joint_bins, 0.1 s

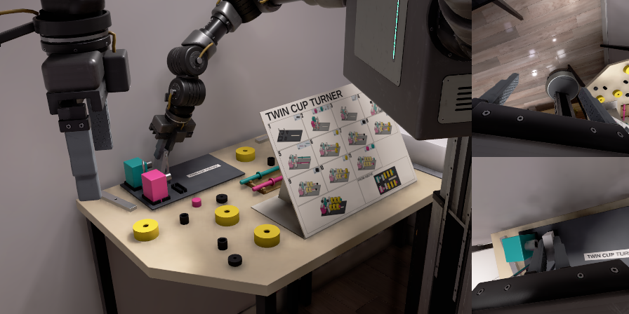R joints 74 59 -110 95 -43 -35 0, 534 -486 79, 40 -22 -89, -82 -52 -24, 14. L joints 131 31 -130 89 -75 34 140, 561 333 439, 0 0 -100, 0 -100 0, 110. Torso joints 853. Camera 466 846 668, -9 -90 -42, -99 12 -4

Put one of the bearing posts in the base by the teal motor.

126 129 128 128 133 128 126 0 128 128 128 128 128 128 128 255 128
